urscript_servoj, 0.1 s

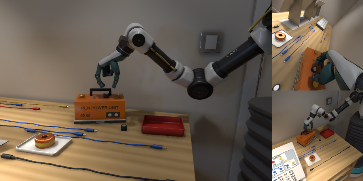R joints 30 35 103 23 -95 25, 530 -437 970, 0 1 -100, 93 -37 -1, 32, tips 15 23 124, 24 70 125, 7 70 125, -10 40 66, -22 39 60. Torso joints 322. Base. Camera 539 359 1138, -15 -96 -23, -99 15 3
servoj([0.5319, 0.6180, 1.8005, 0.3942, -1.6557, 0.4289])
rq_move(169)
set_thumb([0.015, 0.023, 0.124])
set_index([0.024, 0.070, 0.125])
set_middle([0.007, 0.070, 0.125])
set_ring([-0.010, 0.040, 0.066])
set_little([-0.022, 0.039, 0.060])
set_torso([0.322])
set_base([0.000, 0.000, 0.0000])

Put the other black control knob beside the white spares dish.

servoj([0.5621, 0.6171, 1.7449, 0.3753, -1.6387, 0.4088])
set_index([0.024, 0.071, 0.125])
set_middle([0.007, 0.071, 0.125])
set_little([-0.021, 0.039, 0.059])
set_base([0.000, 0.000, 0.0003])
